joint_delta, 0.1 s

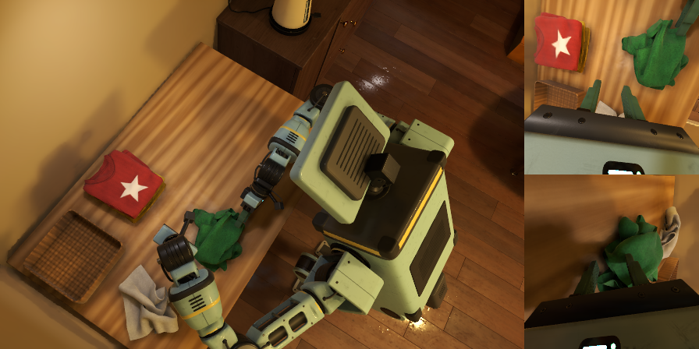R joints 120 4 -94 98 78 -39 -82, 422 215 33, 0 73 -68, 1 68 73, 48. L joints 138 74 -78 99 103 -90 -62, 530 408 202, 32 -27 -91, -95 -4 -32, 38. Torso joints 276. Base. Camera 264 567 1412, 13 -36 -92, -82 -56 10

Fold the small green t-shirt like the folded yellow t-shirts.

R496477501476497501500500 L500500500499500500499500 B500500500
